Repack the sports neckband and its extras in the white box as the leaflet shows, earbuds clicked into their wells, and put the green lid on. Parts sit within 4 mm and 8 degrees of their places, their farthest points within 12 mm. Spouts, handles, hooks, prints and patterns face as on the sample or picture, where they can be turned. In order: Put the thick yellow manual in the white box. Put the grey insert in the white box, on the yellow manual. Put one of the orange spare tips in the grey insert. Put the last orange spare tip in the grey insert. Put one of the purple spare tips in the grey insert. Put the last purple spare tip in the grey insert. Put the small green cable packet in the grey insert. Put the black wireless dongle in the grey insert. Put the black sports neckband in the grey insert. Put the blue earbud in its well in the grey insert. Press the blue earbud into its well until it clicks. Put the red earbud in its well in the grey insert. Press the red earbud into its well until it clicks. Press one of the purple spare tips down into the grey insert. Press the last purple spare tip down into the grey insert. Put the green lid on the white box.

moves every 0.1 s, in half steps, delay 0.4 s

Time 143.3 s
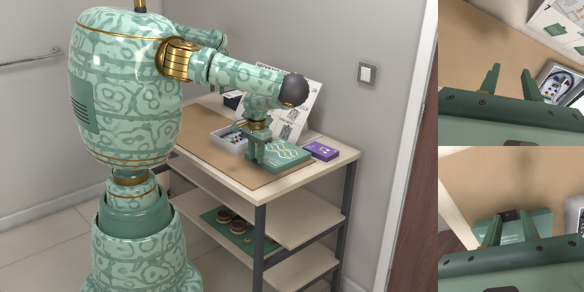C527 R532702617501600501439500580028e551615556 L498677716500600500577500436040e430613740

hold
R502528493498502501493
hold
R502528493497500503496
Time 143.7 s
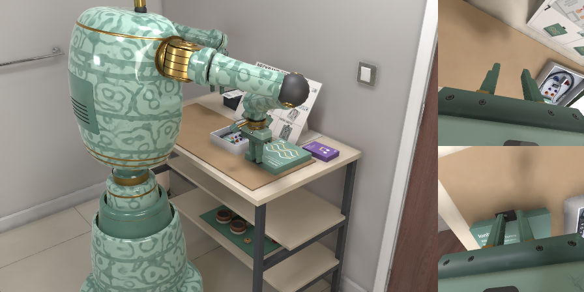C527 R532702617501600501439499579017e551615556 L498677716500600500577500436040e430613740

hold
R502528495496500501497
hold
hold
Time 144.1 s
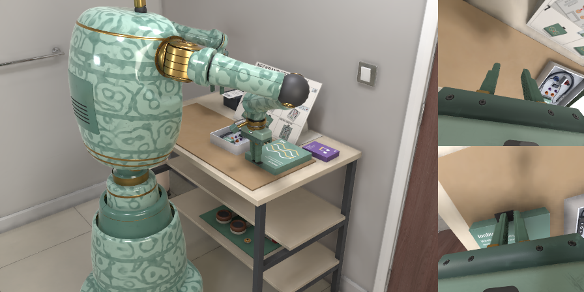C527 R532702617501600502439499580008e551615555 L498677716500600500577500436040e430613740

R500526494
R500514494
R501496496
R502470499497492503500
R501446510499482503500
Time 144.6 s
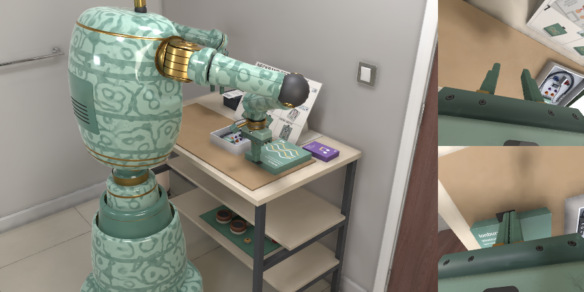C527 R532702617502600501439500580000e551615556 L498677716500600500577500436040e430613740

R500454523498466501500
R502474535498450501500
R504490543500438500500
R503498545500432500500
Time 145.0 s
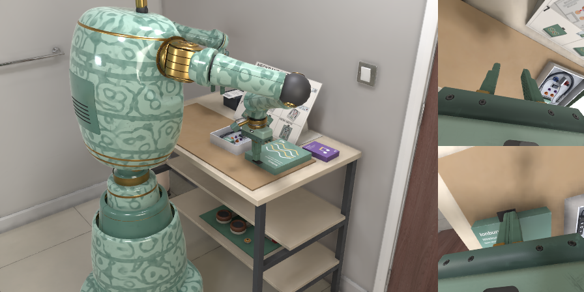C527 R533698617500600500436500577000e552611555 L499677716500600500577500436040e430613740

R503500545500430500500
R504500547500432500500e504498547
R501500546500432500500
R504498547500430500500
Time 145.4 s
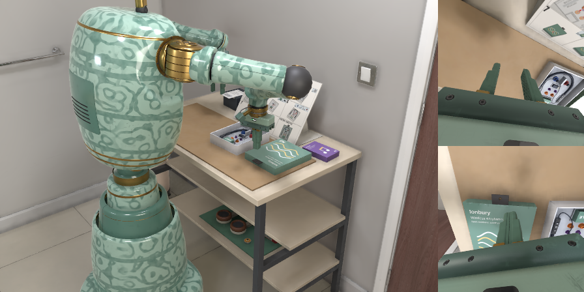C527 R533693625500600500411500546000e553610563 L499677717500600500577500436040e430612740

R503500545500432500500
R503500545500432500500
R501498546500432500500
R502498548500430500500
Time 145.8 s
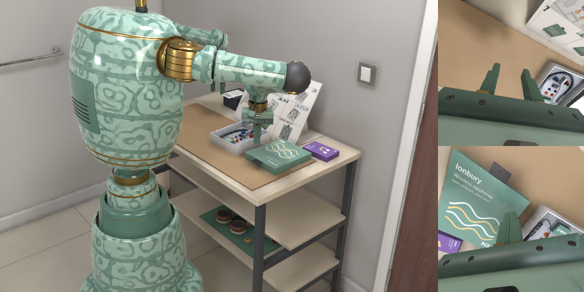C527 R534693634500600500400500503000e554610571 L499677717500600500577500436040e430612740

R504500547500430500500
R503500545502432499500
R503500545502432499500
R503498545499432498500
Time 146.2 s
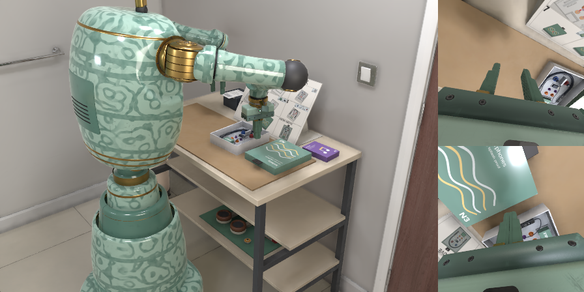C527 R535693644499600500412499453000e553612580 L499677716500600500577500436040e430612740

R503500545499432498500
R501500546500430500500
R503500545500430500500
R504498547502430499500
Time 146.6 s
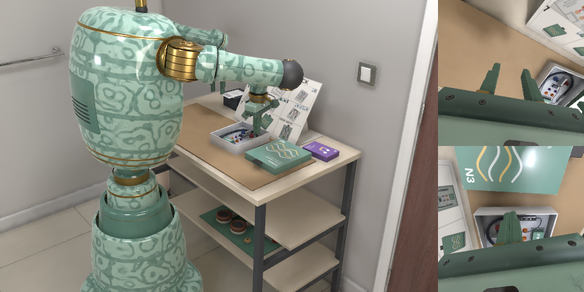C527 R536693654499600500447500415000e552614589 L499677716500600500577500436040e430612740

R503498545500432500500
R503498545500432500500
R503498544502434499500
R503500539502440499500
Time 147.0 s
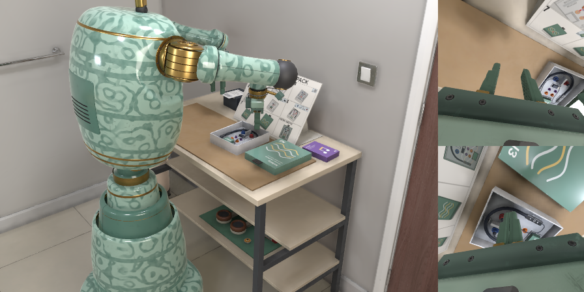C527 R537693664500600499496499400000e549617597 L499677716500600500577500436040e430612740

R502500531500454500500
R501500521499468498500
R499498509501484497500
R499498503
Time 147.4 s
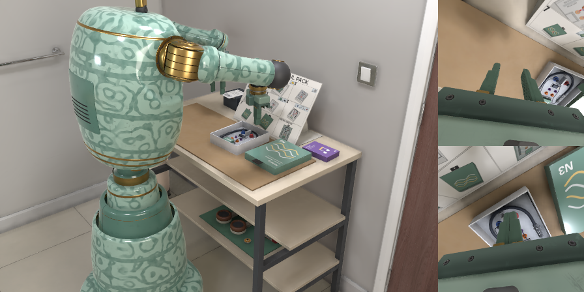C527 R538693674500600500545500411000e544620606 L499677717500600500577500436040e430612740

hold
R500498500500500500500
hold
hold
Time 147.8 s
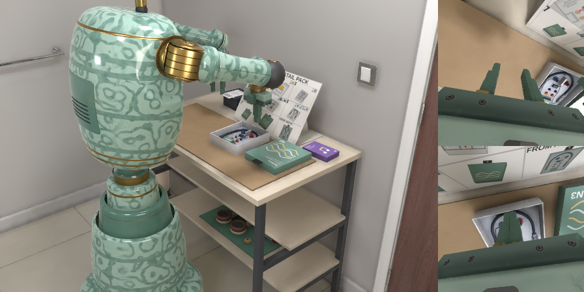C527 R538693679500600500566500425000e542621610 L499677717500600500577500436040e430612740

R499500492500510500522
R498500484500522500540
R498502469500542500540e519488474
R496502457500558500514
R495504449501570502500
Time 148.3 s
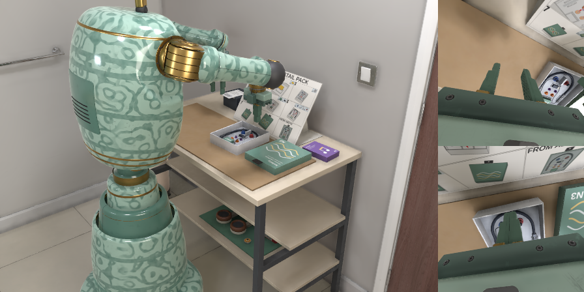C527 R538693679500600500566500425000e542621610 L499677717500600500577500436040e430612740

R496504446503578501500
R495504444502580499500
R495504443500580500500
R495506443498580501500
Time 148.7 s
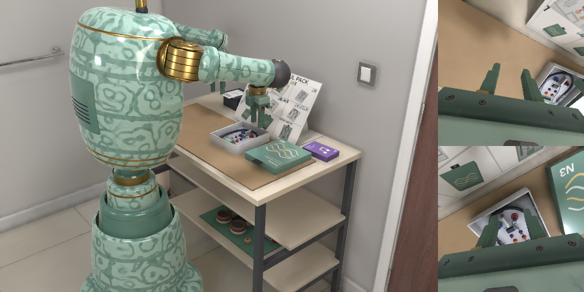C527 R537693670500600500529500404047e546619602 L499677717500600500577500436040e430613740

R495506444501578502500
R495504444501580502500
R497504442500580500500
R495506444500580500500
